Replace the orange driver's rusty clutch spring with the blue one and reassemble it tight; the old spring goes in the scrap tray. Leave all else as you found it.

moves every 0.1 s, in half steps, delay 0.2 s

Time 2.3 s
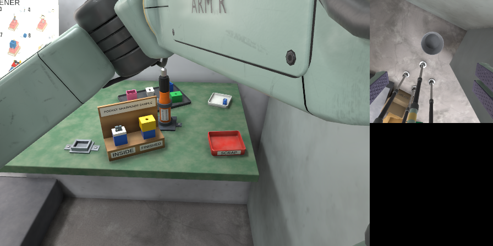C535 R520560256502600502537501407120e483524334

hold
B505500504
B517501515
B532502530
B545504542
B554505549
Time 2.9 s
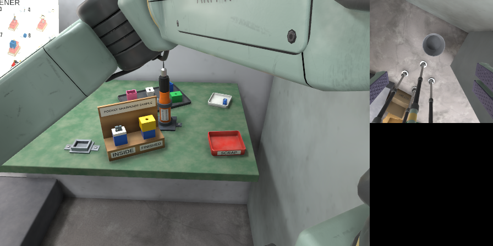C535 R522560263502600503539501408120e484523338

B555505549
B550504546
B539503536
B525502524
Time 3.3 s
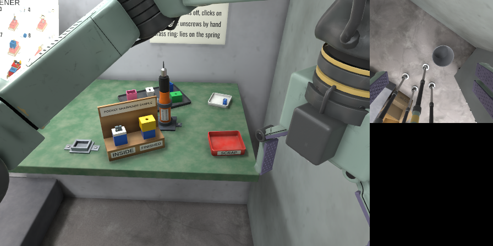C535 R533560302502600502552501415120e484524369

hold
hold
hold
hold
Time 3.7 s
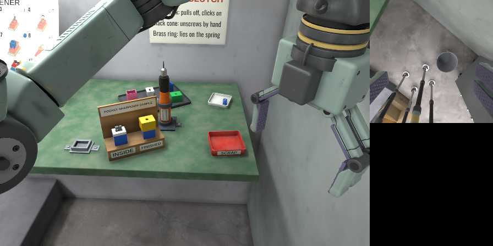C535 R536560318502600502557501418120e482524386

hold
hold
hold
hold
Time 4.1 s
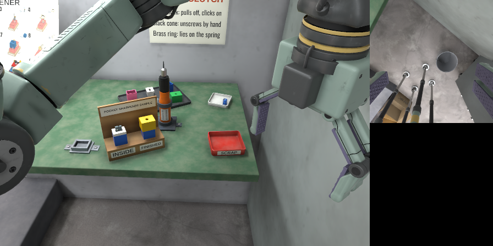C535 R535560317502600502557501418120e482524385

R499500503500500500460
R493498509502498499460
R484498521503498497460
R471496543508496493460
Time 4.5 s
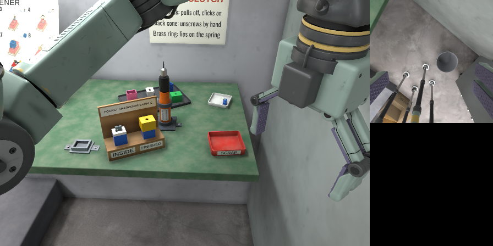C535 R535560318502600503557501418117e482524386

R459494562511492490460e438492540
R450492574512490487460e421490546
R443492583514490486460e411494548
R441492583514492486466e411502543
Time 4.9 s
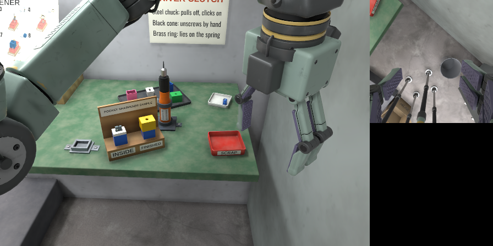C535 R528559328508599509561502421083e474523391

R441490583515490488500e408506540
R441490583515490488500e409512536
R441492583515490488500e403514531
R442492585516490486500e381500518
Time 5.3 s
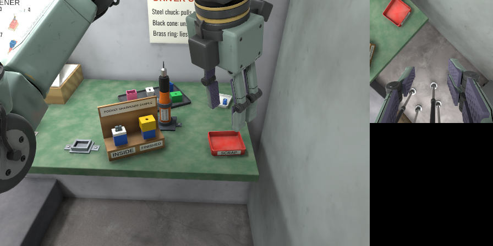C535 R514557349518596522567504426045e449524403

R442490585516490486500e378502511
R441490583515490488500e377506502
R441492583515490488500e375512495
R442492585515490488500e370512482
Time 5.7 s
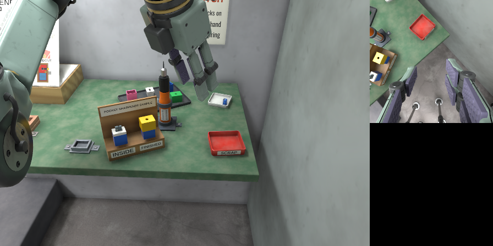C535 R501555367527590534573504432045e422526407

R440490586514490486500e367522474
R441490583514490486500e374526465
R442490585516490486500e380532459
R442490585516490486500e396544459
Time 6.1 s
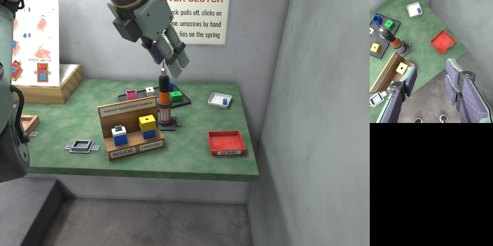C535 R490553383532584543577503437045e401529403

R440490581514490486500e398540448
R445492576515490488500e411540449
R451492569513490489500e435546462
R467496548510494492500
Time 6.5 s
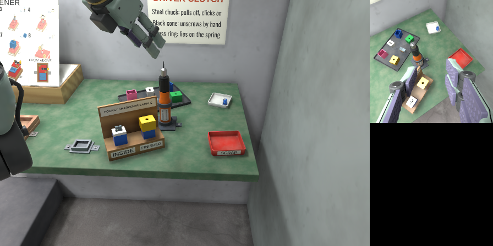C535 R475551403537574556583501444045e372540391

R479498531507496495500
R491498512
hold
hold
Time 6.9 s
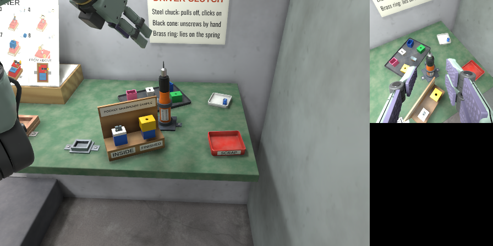C535 R470550411538569561584500446045e366546388

R500500500
R501500502
R505506507
R509516512
R515532524
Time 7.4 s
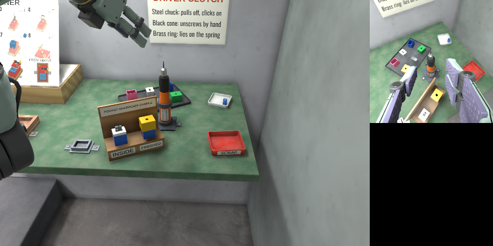C535 R470550411538569561585501447045e367546388

R522546537
R527558545499500498500
R531564550e512532515
R528560547
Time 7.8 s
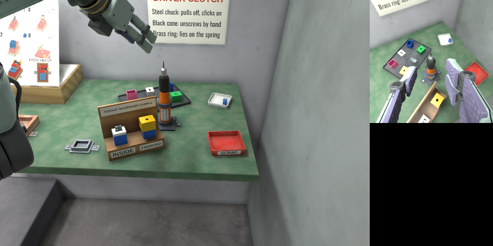C535 R473556416538569561585501447045e368550390

R524552542
R517538530
R511524517
R505510507
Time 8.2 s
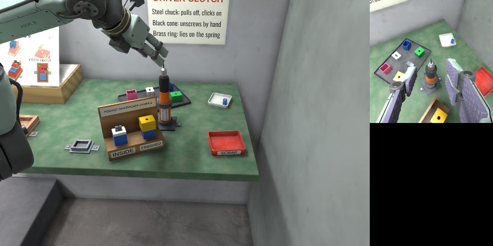C535 R480570427538569561585500447045e371558394

hold
hold
R504508505
R509516512
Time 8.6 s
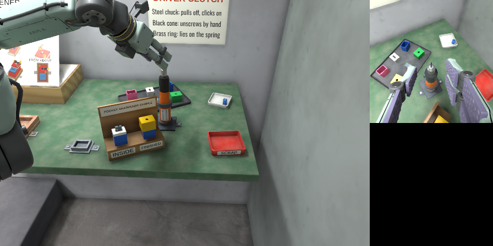C535 R481572429538569561585500447045e372558394

R513526519
R515532522
R512530521
R510522516
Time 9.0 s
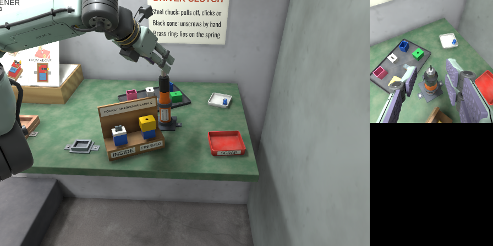C535 R483576431538569561585500447045e373560395

R506512511
R505508507
R501504504
hold
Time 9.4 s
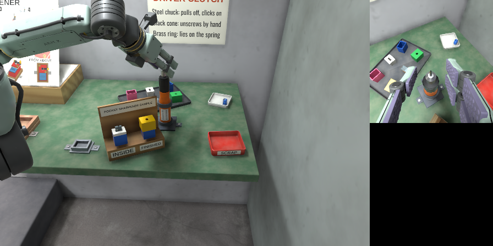C535 R485581435538569561585500447045e374563397

hold
R500500500500500500460
R500500500500500500460
R500500500500500500460
R500500500500500500461
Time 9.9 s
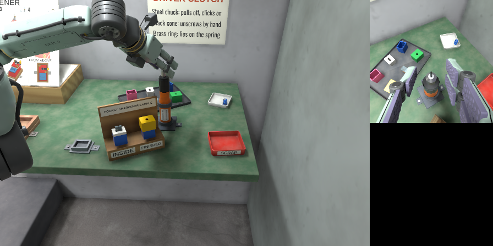C535 R485581435538569561585500447044e374563397

hold
hold
hold
hold
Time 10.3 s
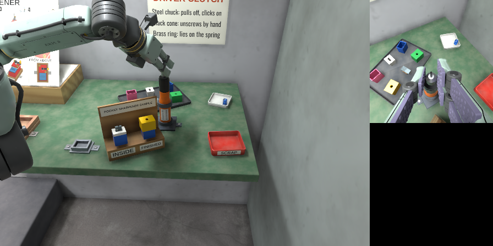C535 R485581435538569561585500447016e374563397

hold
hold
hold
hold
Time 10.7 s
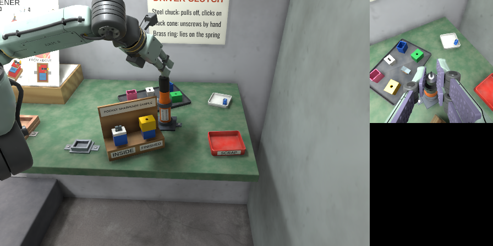C535 R485581435539569561585500447015e374563397

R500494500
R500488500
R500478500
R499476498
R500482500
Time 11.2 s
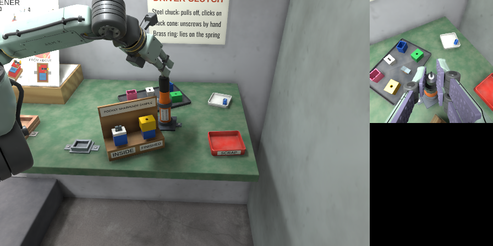C535 R485579435538569561585500447016e375562397

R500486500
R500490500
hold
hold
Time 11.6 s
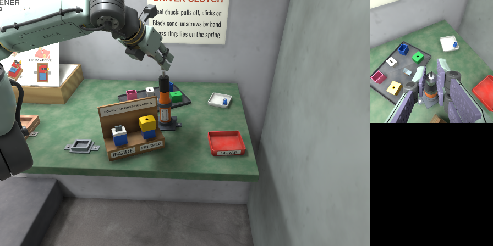C535 R485576435538569561585500447016e375561397

hold
R496490499
R487484500
R463502503500502500500
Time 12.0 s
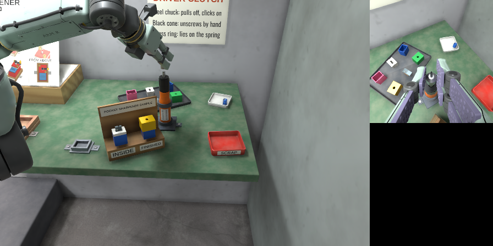C535 R485575435539569561585500447016e375560397

R438530506500504500500
R426552506500506500500e428556433
R425564504500506500500e431564423
R425572504498506501500e437568416
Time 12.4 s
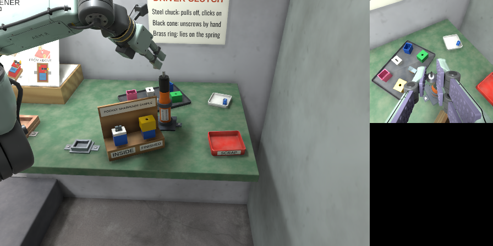C535 R475578436540569560584500445015e364567388

R427576505498506501500e447568413
R429576505
R431580504500504500500
R437584504500506500500
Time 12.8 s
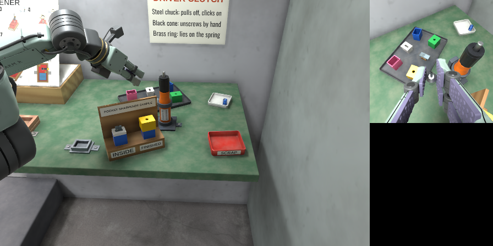C535 R459594437542569558581500441015e352582369

R446586505501506502500
R463586503
R479580501
R493560498
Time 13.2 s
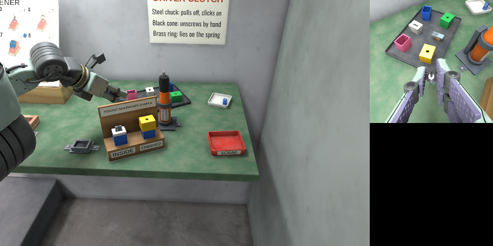C535 R447612438544569557579500438015e348595351

R497544499
R498526501e501502496
R500514500e496488501
R500506500e494488500
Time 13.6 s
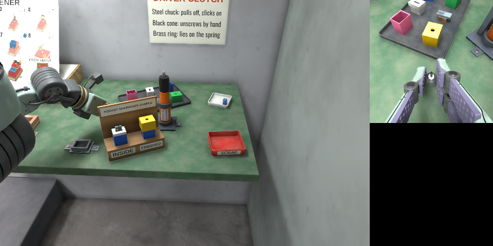C535 R445624438544569557579500438015e349599347

hold
hold
R500500500
hold
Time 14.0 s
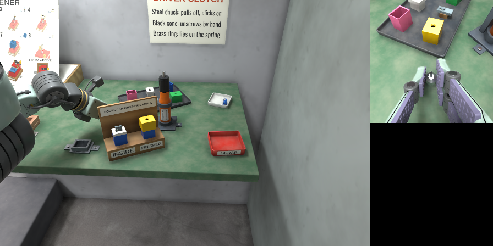C535 R445625438544569557579500438015e348597347

R500500500500500500500
hold
R500500500500500500513
hold
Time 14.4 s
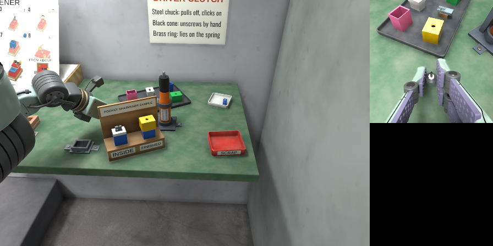C535 R445625438544569557579500438015e348597347

hold
hold
hold
hold
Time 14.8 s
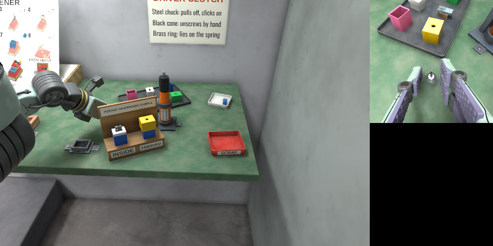C535 R445625438544569557579500438029e348597347

R499496498
R495488491
R488474485497500499500
R486456480495496498500
R488444474492492496518
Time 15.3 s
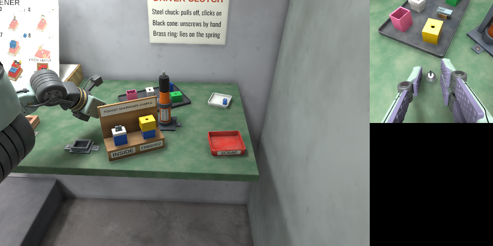C535 R444623437544569557579500438028e348597347

R496444476485484495500
R501444480479476490500
R506442483477472489500
R508442482475472490500
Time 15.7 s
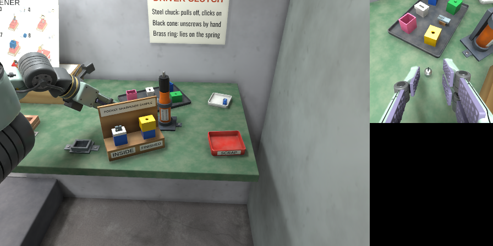C535 R443610431541573554585490448044e345588348

R508442482475472490500
R508442482477472489500
R508442482477472489500
R506444483478472491500
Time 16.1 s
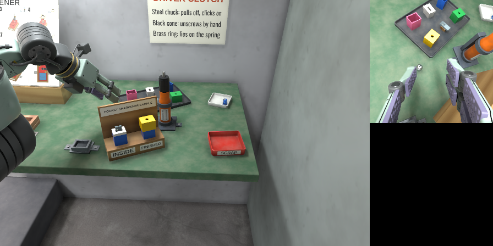C535 R444598428537579550592477468047e346581356

R506444483478472491500
R508442482478470491500
R508442482478470491500e512434532
R508442482478470493500e514434527
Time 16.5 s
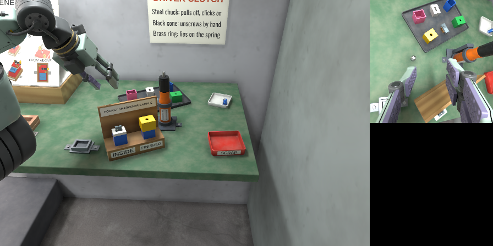C535 R446584423532585542594467496047e349567366

R506442481478468493500e515438522
R508444482478468493500e518438521
R509446484481468494500e518434515
R510450486482468496500e523436515
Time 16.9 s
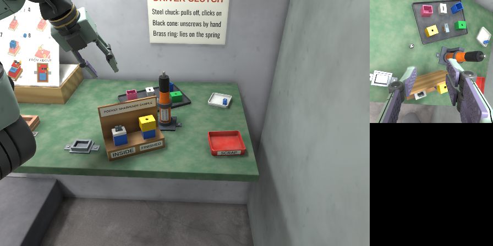C535 R447572419527590535590463524046e352553371

R513456489482468496500e524440514
R517464494480468497500e527442516
R521472499480466497500
R525482504482466498500
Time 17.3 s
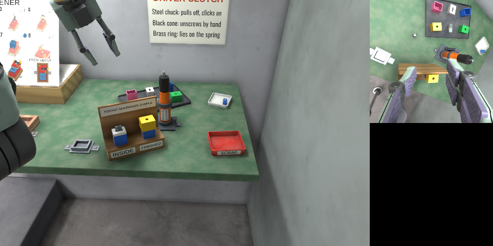C535 R450563416523593529581465547047e355543374

R529494509484466497500
R535506515485466499500
R540516522485466501500e544462528
R544524527485464501500e550474537
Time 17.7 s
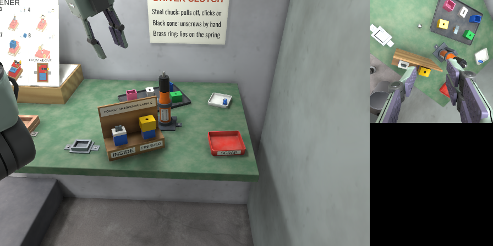C535 R455560418518596522565472570046e362533378

R544528528485464501500e553502551
R546530528486464503500e555506552
R547530530488464502500e556494541
R544526528491466503500
